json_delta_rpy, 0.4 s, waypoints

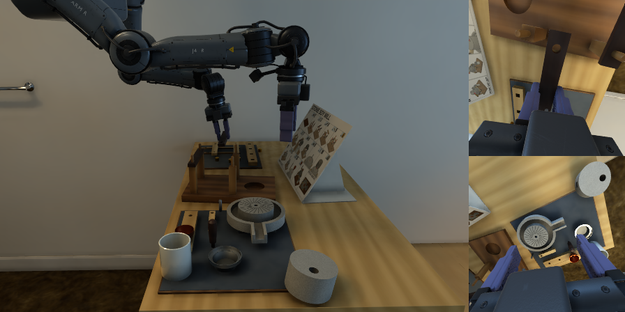R 631 -119 314, 0 0 -100, 0 -100 0, 94. L 346 304 170, 17 6 -98, -97 -15 -18, 25. Base. Camera 700 -951 528, -23 92 -32, 97 24 -1

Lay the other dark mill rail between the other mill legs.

{"right": {"position": {"x": 0.1, "y": 0.1, "z": 0.1}}, "left": {"position": {"x": 66.8, "y": -117.1, "z": 20.4}, "rotation": {"roll": -2.6, "pitch": 8.6, "yaw": -1.1}, "grip": 0.01}}
